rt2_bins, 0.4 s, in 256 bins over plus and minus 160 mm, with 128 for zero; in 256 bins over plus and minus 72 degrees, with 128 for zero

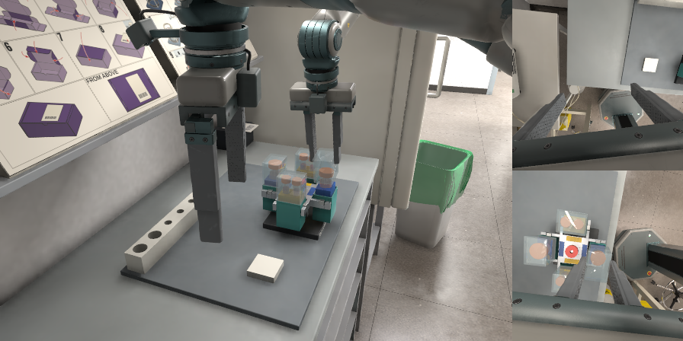R 511 -217 1101, -9 -8 -99, -97 24 7, 43. L 635 204 1231, 0 0 -100, 0 -100 0, 128. Base. Camera 523 620 1484, 15 -88 -45, -99 -16 -2

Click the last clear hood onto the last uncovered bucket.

0 127 128 117 128 128 128 189 128 128 128 128 128 128 0 128 128 128
